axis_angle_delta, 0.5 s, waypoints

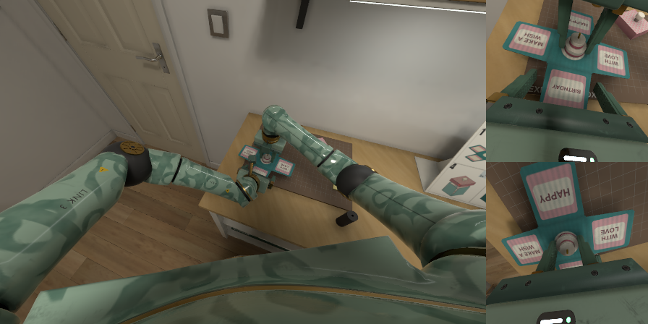R 506 -166 862, -1 -1 -100, -57 -82 2, 39. L 448 -124 838, 64 -42 -64, -56 -83 -1, 110. Base. Camera 119 -10 1416, 56 -8 -83, -14 -99 0

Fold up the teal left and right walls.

right position: 0.0 0.0 -0.2; rotation: -0.18 0.98 0.04 0.1; gripper: 3.6
left position: 2.1 -1.4 -1.0; rotation: 0.04 0.00 -1.00 0.7
base: 0.0 0.0 0.0
